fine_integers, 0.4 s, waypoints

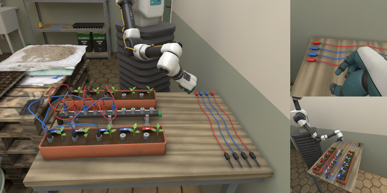R 488 -164 111, -39 36 -85, 77 63 -8, 9, tips 15 30 124, 15 64 126, 6 43 74, -10 40 66, -21 39 59. Base. Camera 1002 -859 586, -65 54 -53, 64 77 1
48750,-16367,11080,-11341,-23365,-2183,910,1497,2966,12447,1532,6421,12550,612,4332,7396,-989,3982,6587,-2101,3928,5935,0,0,0

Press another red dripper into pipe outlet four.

48579,-7908,6510,-9431,-23819,-2569,885,1503,2900,12383,1521,6385,12542,567,4358,7372,-992,3982,6595,-2158,3926,5941,9,15,3
